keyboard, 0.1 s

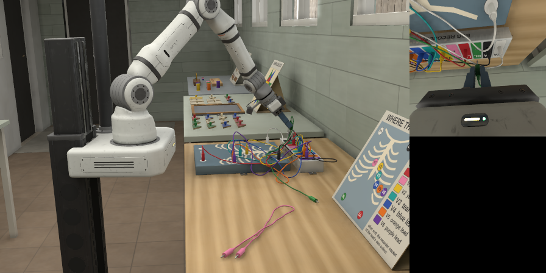R 325 390 1802, 61 79 3, -5 1 100, 11. Base. Camera 1312, -1 23 97, 100 3 0

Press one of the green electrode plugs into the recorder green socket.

> f6 x10
